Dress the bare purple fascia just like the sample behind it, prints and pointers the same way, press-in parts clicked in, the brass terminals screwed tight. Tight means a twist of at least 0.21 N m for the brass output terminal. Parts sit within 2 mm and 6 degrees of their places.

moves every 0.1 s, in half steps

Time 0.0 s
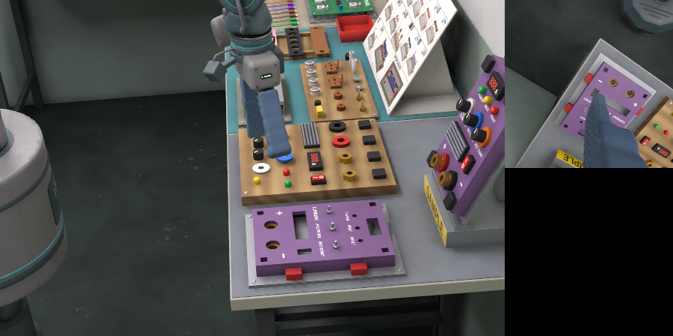C533 R489672540500600501468499595090e407569568

R497496501
E490505
E468515
E442527
E428534
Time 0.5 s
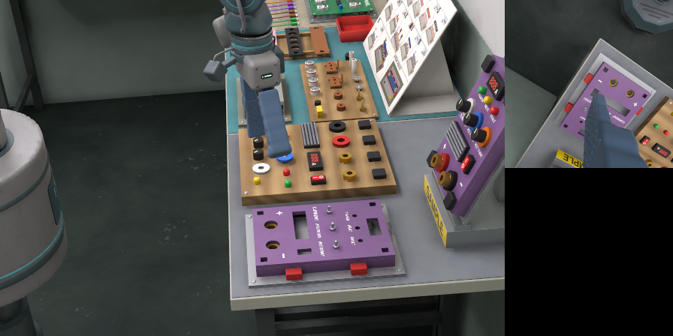C533 R489672540500600501468499595090e407569568

E436530
hold
hold
hold
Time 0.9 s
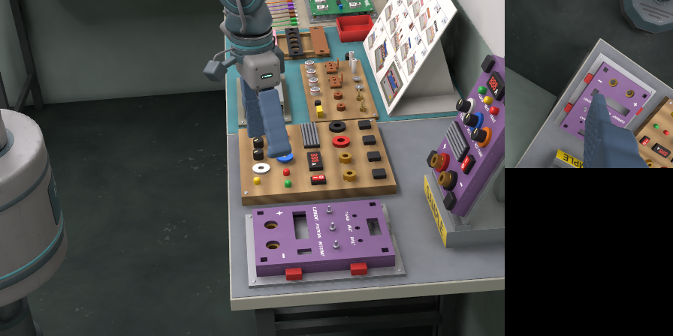C533 R489672540500600501468499595090e407569568

hold
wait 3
E507507
E529528
E561559
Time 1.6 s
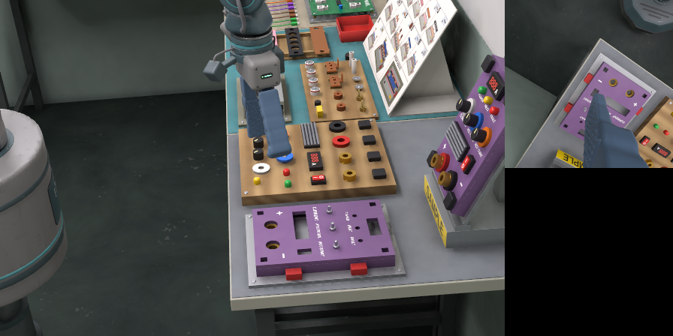C533 R489672540500600501468499595090e407569568

E590587
E604601
E597593
E569567
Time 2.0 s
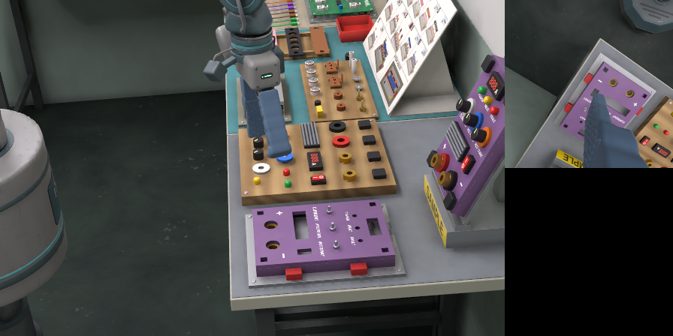C533 R489672540500600501468499595090e407569568

hold
hold
hold
hold
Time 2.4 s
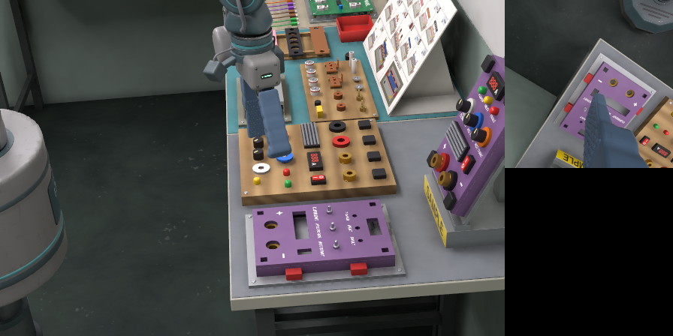C533 R489672540500600501468499595090e407569568

hold
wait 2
B505502500
B516508500
B529514500
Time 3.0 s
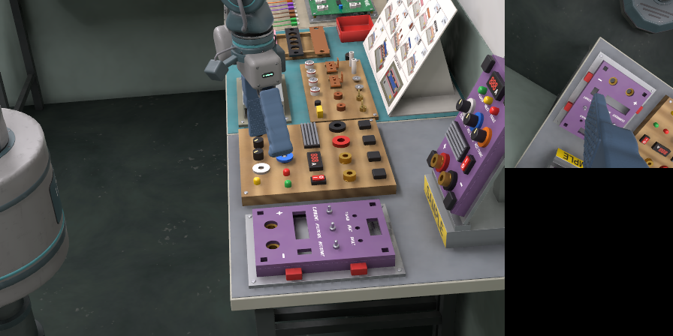C533 R490672540500600501468499595090e409569570

B541520500
B550524500
R497498501 B553526500
B552525501
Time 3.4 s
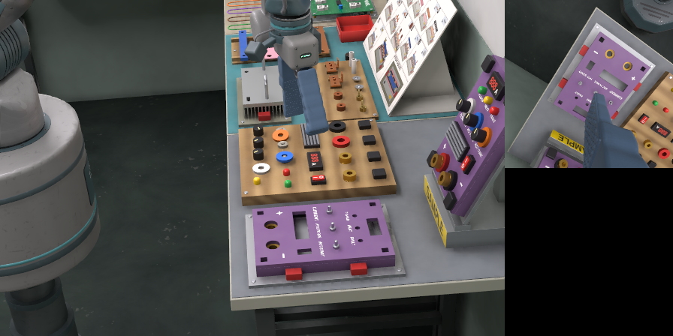C533 R505672555500600501468499595090e425569585

B546522501
B536518500
B523511500
hold
